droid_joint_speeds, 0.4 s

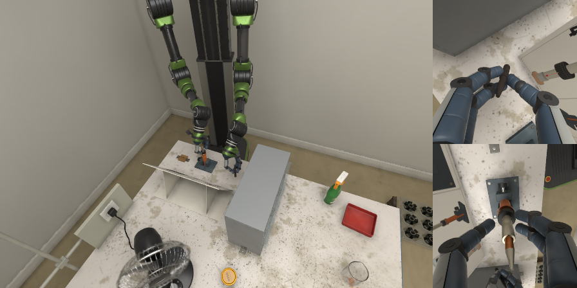R joints -35 16 74 -31 -67 -124, 542 41 935, -3 1 -100, -97 25 3, 29, tips 0 -23 145, 12 23 147, -12 23 147. L joints 3 7 73 38 -38 95, 624 237 884, 40 21 -89, 62 -78 9, 0, tips 0 9 146, 12 -11 147, -12 -3 144. Torso joints 804. Base. Camera 1327 387 1915, -64 -21 -74, -20 97 -10

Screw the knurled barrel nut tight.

[-0.02, 0.01, -0.06, -0.07, 0.01, 0.13, 0.85, 0.000, 0.014, -0.004, 0.000, -0.011, -0.004, 0.000, -0.010, -0.004, 0.00, 0.00, -0.01, 0.00, 0.00, 0.00, 1.00, 0.000, 0.000, 0.000, 0.000, 0.000, 0.000, 0.000, 0.000, 0.000, 0.000, 0.000, 0.000, 0.000]
